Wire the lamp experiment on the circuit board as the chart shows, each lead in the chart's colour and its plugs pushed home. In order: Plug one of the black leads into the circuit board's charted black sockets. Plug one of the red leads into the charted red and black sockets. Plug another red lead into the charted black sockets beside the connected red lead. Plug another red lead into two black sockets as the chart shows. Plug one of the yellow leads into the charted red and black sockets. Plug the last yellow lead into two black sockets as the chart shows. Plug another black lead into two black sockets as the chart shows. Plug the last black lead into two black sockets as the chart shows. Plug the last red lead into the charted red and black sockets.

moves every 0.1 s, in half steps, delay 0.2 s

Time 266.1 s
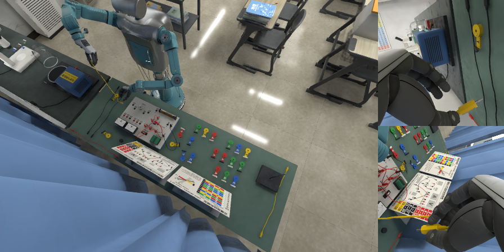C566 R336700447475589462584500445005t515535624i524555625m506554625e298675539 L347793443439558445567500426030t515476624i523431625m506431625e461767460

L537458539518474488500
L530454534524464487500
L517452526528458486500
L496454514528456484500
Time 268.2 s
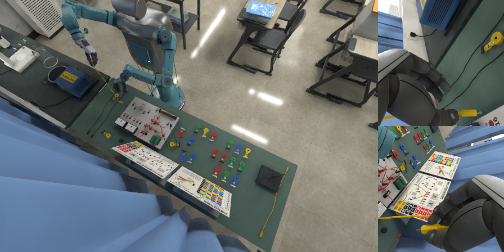C566 R336700447475589462584500445005t515535624i524555625m506554625e298675539 L347783449489589457597500474024t515472624i524432625m506433625e441767460

L485536464498502502500t500502501
L490522472
L494512483
hold
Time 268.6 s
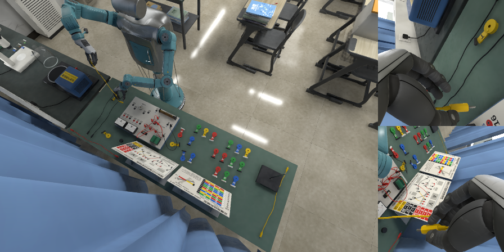C566 R336700447475589462584500445005t515535624i524555625m506554625e298675539 L343795440486589457595500469028t515475624i524432625m506432625e440769461

hold
hold
L500500500
L500502500t500495500i500503500m500504500
L498512498t500494500i500504500m500505500
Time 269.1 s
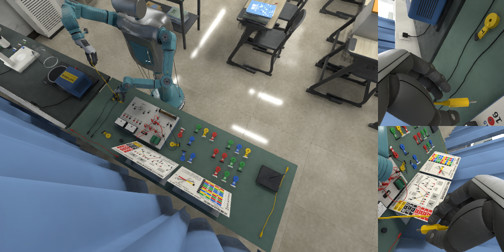C566 R336700447475589462584500445005t515535624i524555625m506554625e298675539 L342797438486589456595500469028t515475625i524432625m506432625e439768461

L496518497t500494500m500505500
L496516497t500495500i500504500m500505500
L496512497t500495500i500504500m500505500
Lt500495500i500504500m500505500
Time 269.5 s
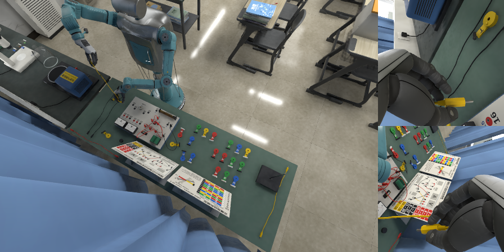C566 R336700447475589462584500445005t515535624i524555625m506554625e298675539 L341799438486589457595500469018t515469625i524435625m506436625e439769461

Lt500495500i500504500m500505500
Lt500495500i500504500m500505500
Lt500499500i500504500m500505500
Lt500497499i500501500m500501499
